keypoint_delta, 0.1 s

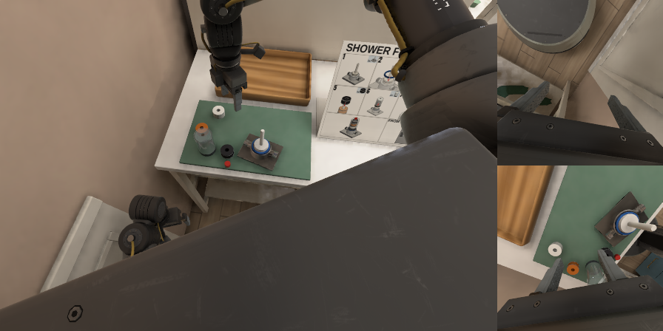R -52 478 454, 0 100 -1, 54 -1 -84, 64. L -279 774 132, -3 100 -5, -97 -4 -22, 110. Camera 1439, 0 90 44, 100 0 0

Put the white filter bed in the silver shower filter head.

R467526535491499494511500509 L500500500500500500500500500
